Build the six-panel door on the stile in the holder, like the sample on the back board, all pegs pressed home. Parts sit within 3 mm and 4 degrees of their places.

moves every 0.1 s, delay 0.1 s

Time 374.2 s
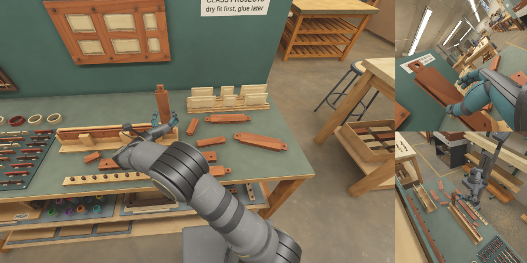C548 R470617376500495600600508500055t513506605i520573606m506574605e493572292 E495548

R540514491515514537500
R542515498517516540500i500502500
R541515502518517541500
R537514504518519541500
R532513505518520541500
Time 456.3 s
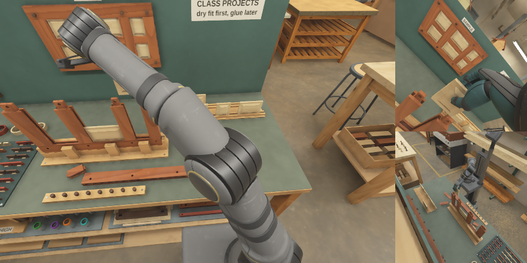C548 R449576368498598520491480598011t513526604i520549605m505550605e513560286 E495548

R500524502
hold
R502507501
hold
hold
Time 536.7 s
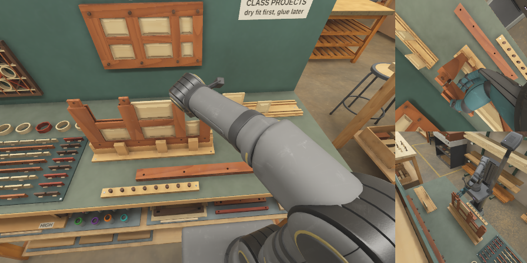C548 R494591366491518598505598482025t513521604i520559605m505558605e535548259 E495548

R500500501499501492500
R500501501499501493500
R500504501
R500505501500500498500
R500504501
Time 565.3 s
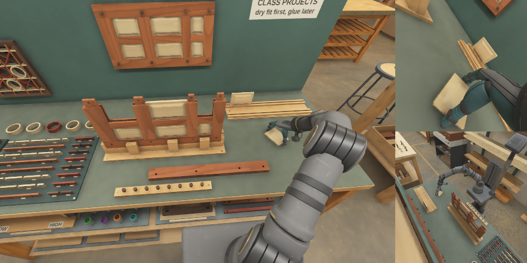C548 R589658381499600502451498587081t512490603i518586605m503586605e567572305 E495548

R503501457500510500500
R503501457500510500500
R503502457499510500500
R503502457499509500500
R503501456499509500500
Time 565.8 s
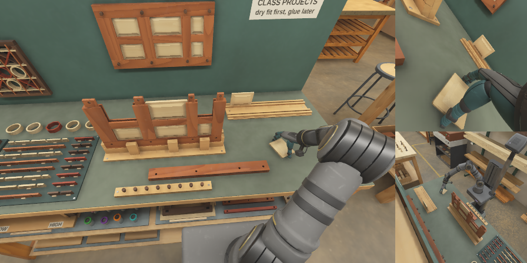C548 R590658366499600502461498592081t513489603i518586605m503586605e565562295 E495548

R503501456500509500500
R503502456500510501500
R503502457500510501500
R503502457499509501500
R503501457499509500500
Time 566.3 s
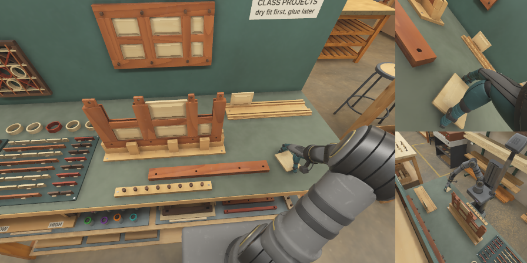C548 R591658349499600502473497596081t513490603i518586605m503586605e562556286 E495548

R503501457499509500500
R503501457500510500500
R504502457500510500500
R504502458500510500500
R503501462500508500500
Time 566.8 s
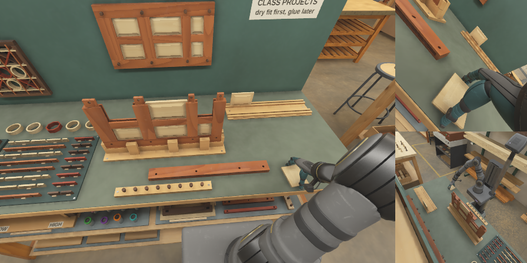C548 R592658333500600503486497599081t513490603i518586605m504586605e558552278 E495548

R502501467499507500500t501504501i499497500m500498500
R501501477t500501500i500499500m500499500
R501500487t500499500i500501500m500501500
Rm500502500
R501499499500501500500t500498500i500501500
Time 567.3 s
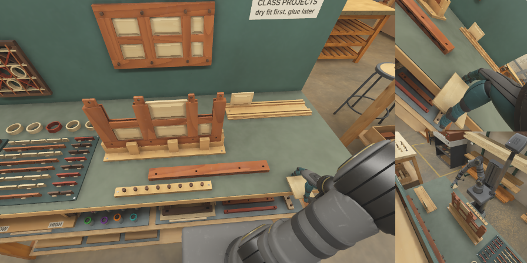C548 R593658324500600502492498600081t513489603i518589604m504588605e555550275 E495548

Rt500497499i500501500m500502500
R500497501t500494497i500506497m500506498
R500493501t500496498i500506497
R500487500i500505497m500504498
R500480500
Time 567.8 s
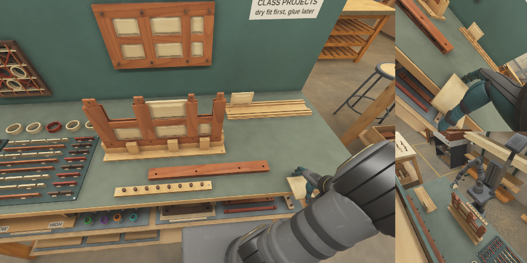C549 R595657324500600502492498600081t513483601i517591603m503594603e556551274 E495548

R500476500
R500480501t499501500
hold
R500495501
hold
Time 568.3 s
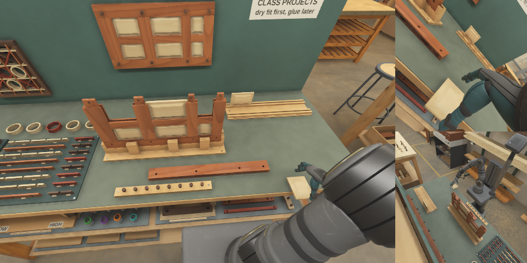C548 R593650324500600502492498600081t513484601i517591603m503594603e549548272 E495548

hold
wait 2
Rt500501501i501502499
Rt500503502i502500500m501498501
Rt500504502i502499501m502496502
Rt500504502
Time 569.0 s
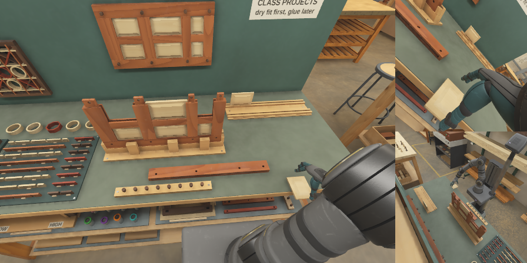C548 R593650324500600502492498600081t512487602i519589604m505592604e549548272 E495548

Ri501500500m501497502
hold
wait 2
R502500497500505504500t500505501i500492501m500494500
R504499494500511509500t500511501i500486501m500489500
R508499488500521516500t500515501i500487501m500489500
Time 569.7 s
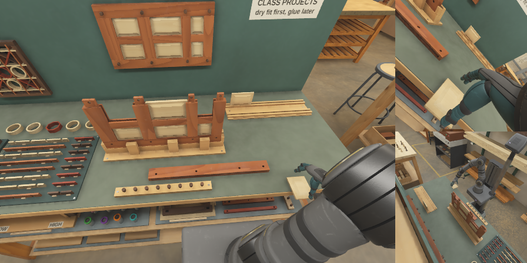C548 R593650324498600502494498600081t513492604i520584605m505586606e549548272 E495548

R511499484499529521500t500513500i500489500m500489500
R513499481499535525500t500512500i500489500m500488500
R513499479499537527500t500513500i500489500m500488500
R512499480499539528500t500512500i500489500m500488500
R511499481500539529500t500504500i500495500m500495500
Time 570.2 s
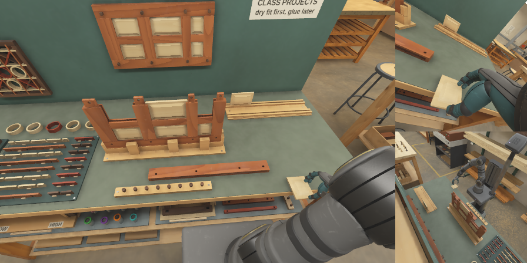C548 R596649317470595508535503594041t513512605i520565606m505568606e552549271 E495548

R510499483500540529500t500503500i500496500m500494500
R509499485500539528500t500503500
R508500488500539528500i500497499m500497499
R506501490499539528500t500501500i500499500
R505501493500540529500t500501500m500499500
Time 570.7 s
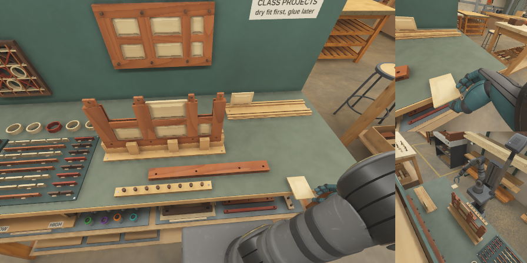C549 R602649311446578531573525564029t513518605i520559605m505560605e557551270 E495548

R503501495500540529500i500501500
R502501497500540528500
R500502497500539528500
R498504496500539529500
R497506494501538530500
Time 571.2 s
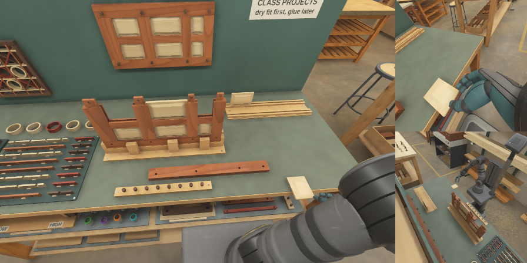C549 R602649310445556562580556521028t513519605i520559605m505559605e556550269 E495548

R496509492501538531500
R495511489502537532500
R493514485503536533500
R492517482504534534500
R490520479505533535500
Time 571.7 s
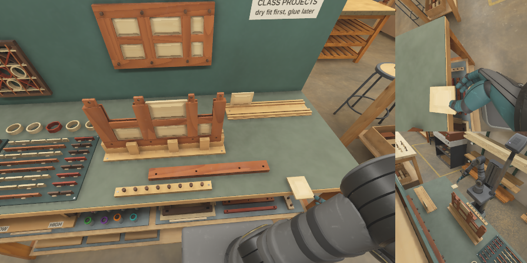C548 R599651307465534587551585488028t513519605i520559605m505559605e556550270 E495548

R490521481505531535500
R490518494504527530500
R491514508503520523500
R493509517502513513500
R495505517
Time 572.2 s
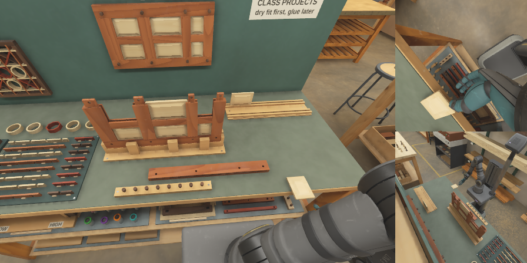C549 R598659304490518598504598483028t513519605i520559605m505559605e566555271 E495548

R498501512500502502500
hold
R500499503
hold
hold
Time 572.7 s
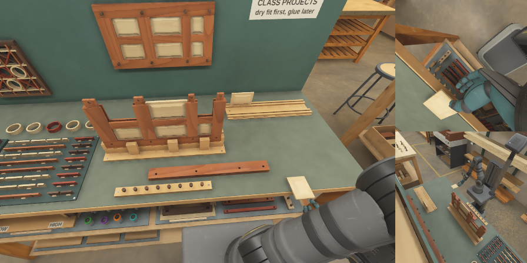C548 R595658307492517598502598483028t513519605i520559605m505559605e563553272 E495548

hold
R500500501
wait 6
R500500508
R499500515
R498499524
R497499527500501500500
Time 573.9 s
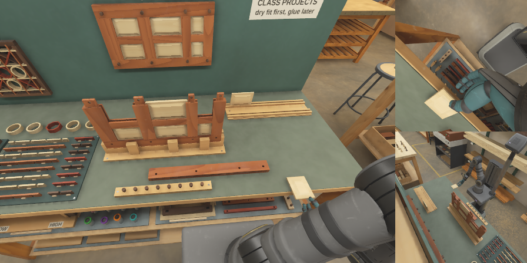C548 R595659311492517598502599483028t513519605i520559605m505559605e563553273 E495548

R498499526
R498500521
R499500513
R499500507
hold
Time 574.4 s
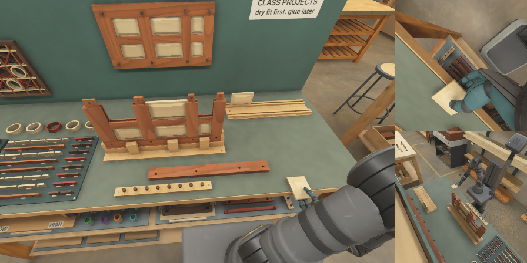C548 R594658318493517598502599483028t513519605i520559605m505559605e562553275 E495548

Rt500503500i500498500m500497500
Rt500505500i500496500m500495500
Rt500505500i500496500m500495500
Rt500505500i500496500m500495500
Rt500504500i500496500m500495500
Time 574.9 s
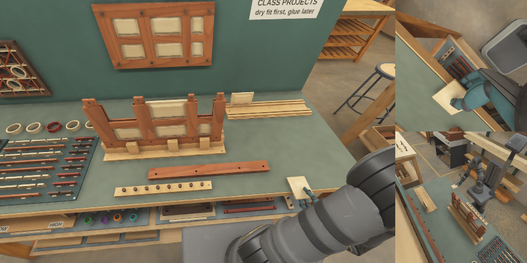C548 R594658318493517598502599483017t513525605i520555605m505553606e562553275 E495548

Rt500504500i500496500m500495500
Rt500504500i500495500m500494500
Rt499500500i500495500m500500499
Rt500502499i500498500m500498499
Rt501510497i499498499m500495498
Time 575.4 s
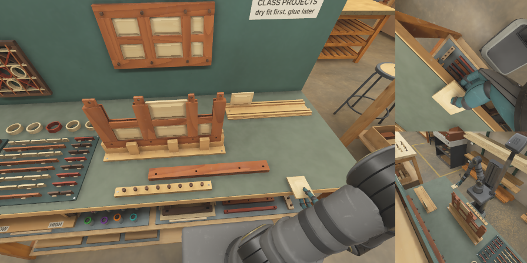C548 R594658318493517598502599483013t513525605i520550606m505551606e562553275 E495548

Rt502518494i499495497m500491496
Rt502522492i498491496m499489495
hold
hold
R504492501i499491497
